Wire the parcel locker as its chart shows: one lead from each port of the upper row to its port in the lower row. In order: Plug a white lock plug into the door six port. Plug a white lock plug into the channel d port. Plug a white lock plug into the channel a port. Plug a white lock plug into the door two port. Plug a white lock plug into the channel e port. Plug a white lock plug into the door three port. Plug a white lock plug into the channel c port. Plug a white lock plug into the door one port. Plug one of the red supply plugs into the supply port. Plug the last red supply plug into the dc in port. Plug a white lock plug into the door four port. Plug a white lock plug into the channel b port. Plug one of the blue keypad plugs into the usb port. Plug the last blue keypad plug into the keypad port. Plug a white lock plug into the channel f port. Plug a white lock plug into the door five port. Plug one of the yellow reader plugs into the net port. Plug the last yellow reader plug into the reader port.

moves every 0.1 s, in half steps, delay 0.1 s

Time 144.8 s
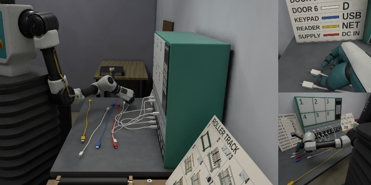C517 R487631652509576565599500485010t515529624i516565625m506543574r490540566l479539560e409597560

R499500503
R504510517500502500500t500505499i500497499m500500499r500500499l500500499
R506522530t500502500i500498500m500501500r500499500l499500500
R504530527t500506499i500496499m500500499r500500499l500500499
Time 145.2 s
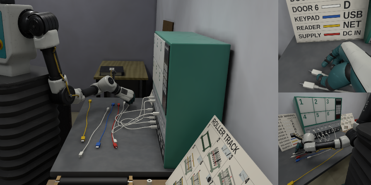C517 R488634655510576565599500485007t515532624i516563625m506543574r490540566l479539559e410596563

R501528512t501510497i501491497m500500497r500500497l500500498
R498516501t500501500i500499500m500500501r500501500l501500500
R497504499t500504499i500497500m500500499r500500499l500501499
Rt500509497i501492498m500500497r500500497l500501498
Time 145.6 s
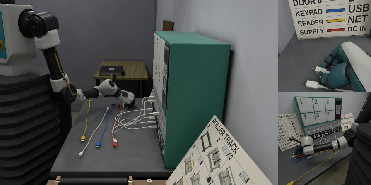C517 R488638656510576565599500485003t516534623i516561624m506543573r490540565l479539559e410596565

Rt500507498i501493498m500500497r500500497l501500497
Rt499503499i500497499m500500497r500500497l501501498
Rt499501500i500499500m500500497r500500497l500500498
Ri500498500l500500498
Rt499503499i500496499m500500497r500501498l500500498
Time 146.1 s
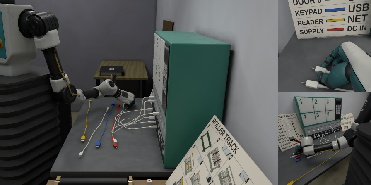C517 R488638656510576565599500485002t516535623i516560625m506544568r490540560l479540555e410596565

Rt499505499i501495499m500500497l500501498
Rt499506498i501494498r499501498
Rt499507498i501493498m500501497l500501498
R498494501t500510497i502490497r500501498
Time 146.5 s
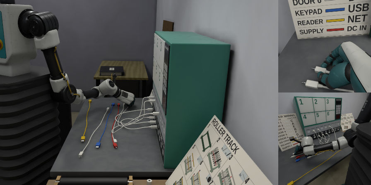C517 R488638656510576565599500485001t516535623i516559625m506544565r490541558l478541552e410596565

R499466503499502498500t500514495i502486495l500501499
R501436509499506498500i502486494r500501499
R505428528496516498500t501516495i502485494r499501499
R509446548492528498500m500500499
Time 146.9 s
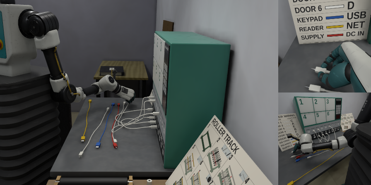C517 R489629658514576563598499479001t515536623i516558624m506545563r490542556l478542551e410595569

R509466559488534501500t502516495
R510478561488536501500
R509482552488536501500
R508480536491536501500
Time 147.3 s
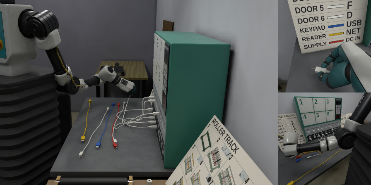C517 R492624670528581551590497456000t515536624i516559624m506545563r489543556l478542551e411587589

R506472515494536502500
R501464494496536501500
R496452466497536499500
R494446441502536499500
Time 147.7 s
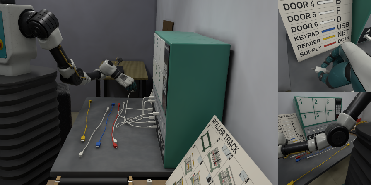C517 R493617669539583540575496434000t515536624i516559624m506545563r489543556l478542551e413581598

R489446428504536499500
R488450423505536497500
R487456424505538497500
R486460430505538494500
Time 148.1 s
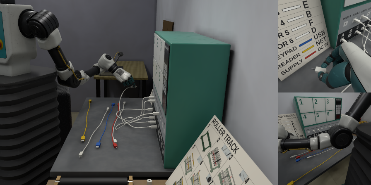C517 R492607653550581531555498417000t515536624i516559624m506545563r489543556l478542551e410584594

R484462431505536494500
R483466434505536494500
R485468433504536492500
R486470437503534493500
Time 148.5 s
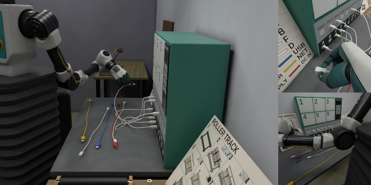C517 R489600639561577520532500405000t515536624i516559624m506545563r489543556l478542551e409586591

R490480458501522494500
hold
hold
hold
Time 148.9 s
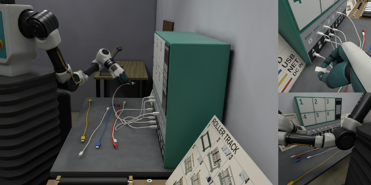C517 R488598634564575514522500403000t515536624i516559624m506545563r489543556l478542551e409587590

hold
B500500497
Rt503515494 B500500484
B500500466
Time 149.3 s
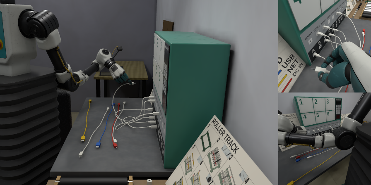C517 R490598632564575513521499402000t515536624i516559624m506545563r489543556l478542551e410587589

B500500451
B500500445
B500500448
B500500462
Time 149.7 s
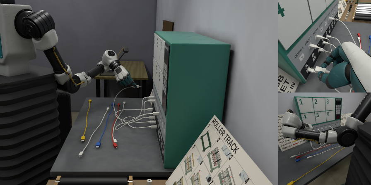C517 R497598611566575504506500400000t516536623i516559624m506545563r489543556l478542551e412587581

B500500480
hold
hold
hold
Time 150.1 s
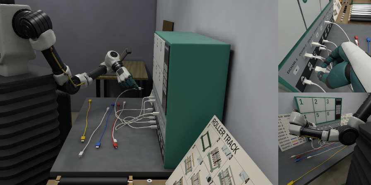C517 R499598606566575502503500400000t516536623i516559624m506545563r489543556l478542551e413587579

hold
hold
R518512502
R539526504
R551534504
